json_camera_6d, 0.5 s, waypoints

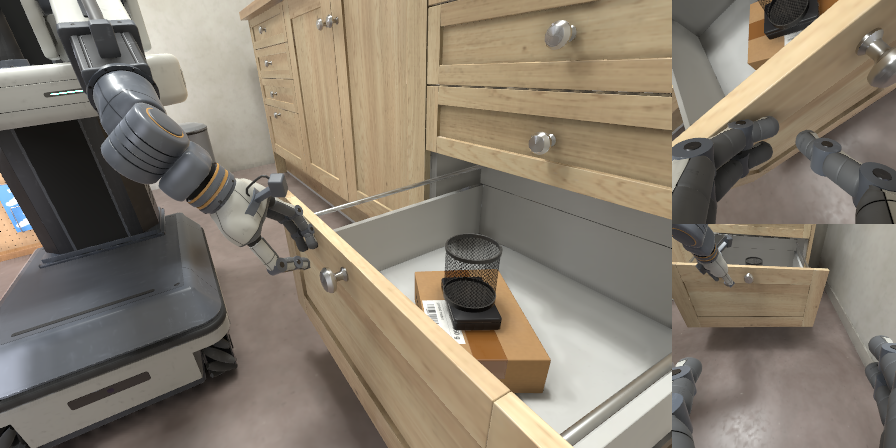R -416 74 142, 89 21 41, 35 27 -90, 126, tips 0 -75 146, 12 74 147, -12 74 147. L -49 41 505, 64 52 57, -9 78 -61, 15, tips 0 18 145, 12 -12 145, -12 -16 146. Camera 475, -10 -89 -45
{"right": {"position": [-0.416, 0.074, 0.142], "rotation": [0.298, -0.940, -0.166, 0.348, 0.269, -0.898], "gripper": 0.126, "thumb": [0.000, -0.075, 0.146], "index": [0.012, 0.074, 0.147], "middle": [-0.012, 0.074, 0.147]}, "left": {"position": [-0.049, 0.041, 0.505], "rotation": [0.765, -0.339, -0.548, -0.093, 0.784, -0.614], "gripper": 0.015, "thumb": [0.000, 0.018, 0.145], "index": [0.012, -0.012, 0.145], "middle": [-0.012, -0.016, 0.146]}}

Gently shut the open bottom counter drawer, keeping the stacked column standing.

{"right": {"position": [-0.416, 0.074, 0.142], "rotation": [0.298, -0.940, -0.165, 0.348, 0.268, -0.899], "gripper": 0.126, "thumb": [0.000, -0.075, 0.146], "index": [0.012, 0.074, 0.147], "middle": [-0.012, 0.074, 0.147]}, "left": {"position": [0.047, 0.011, 0.541], "rotation": [0.770, -0.409, -0.490, -0.044, 0.732, -0.680], "gripper": 0.021, "thumb": [0.000, 0.018, 0.145], "index": [0.012, -0.024, 0.149], "middle": [-0.012, -0.017, 0.146]}}
